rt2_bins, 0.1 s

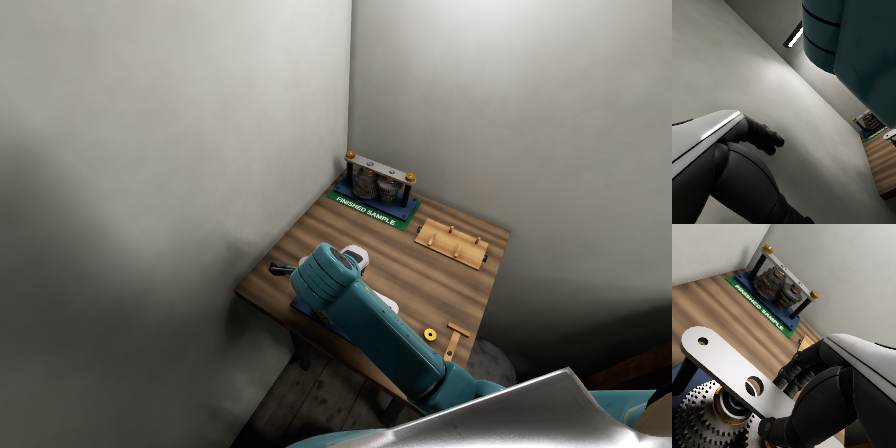R 391 -128 152, 1 1 -100, 68 -74 -1, 30, tips 15 24 124, 24 69 125, 6 69 125. L 129 362 487, 49 -23 -84, -73 42 -54, 96, tips 15 12 123, 21 -106 124, 4 -106 125. Base. Head -16 50. Camera 96 -21 709, 62 -18 -76, -27 -96 0

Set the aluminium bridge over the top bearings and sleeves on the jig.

0 128 128 126 128 128 128 215 128 128 128 128 128 128 128 128 128 128 128 128 128 128 128 0 128 128 128 128 128 128 128 128 128 128 128 128 128 128
